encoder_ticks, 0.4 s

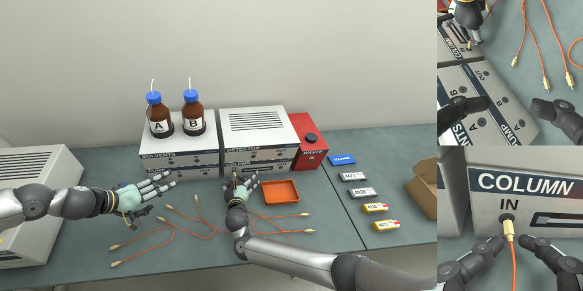R joints 18 19 -74 76 59 -35 113, 598 -123 47, 91 -14 -39, -6 -97 22, 15, tips 0 -16 144, 23 94 136, 0 17 147, -23 95 135. L joints 70 70 -104 123 -22 -9 65, 460 162 181, 34 -59 -73, -36 63 -68, 39, tips 0 30 129, 23 -100 131, 0 -28 131, -23 -101 131. Torso joints 854. Base. Camera 133 -6 799, 66 -6 -75, -10 -100 0
2253,2259,1209,2917,2715,1649,3333,15,0,-16,144,23,94,136,0,17,147,-23,95,135,2840,2848,860,3442,1801,1947,2789,39,0,30,129,23,-100,131,0,-28,131,-23,-101,131,854,0,0,2048

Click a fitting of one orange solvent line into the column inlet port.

2253,2257,1211,2912,2712,1651,3337,3,0,-10,145,23,103,129,0,8,147,-23,103,129,2840,2848,860,3442,1801,1947,2789,39,0,29,129,23,-103,129,0,-28,131,-23,-104,128,854,0,0,2048
